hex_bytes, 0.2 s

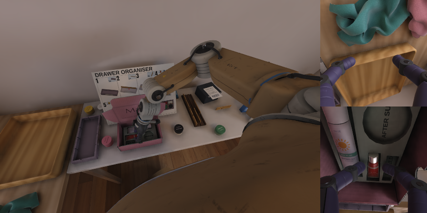R -123 570 260, -36 93 -5, 21 3 -98, 26, tips 0 -21 146, 0 21 146. L -537 453 -46, -35 91 21, -93 -31 -21, 59, tips 0 38 146, 0 -37 147. Base. Head -32 52. Camera 614, 0 79 62, 100 0 0

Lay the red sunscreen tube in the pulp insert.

7D08136A37F78018415DC8006FF8018009457EC800800800800800800879800800800800800800800800800800800
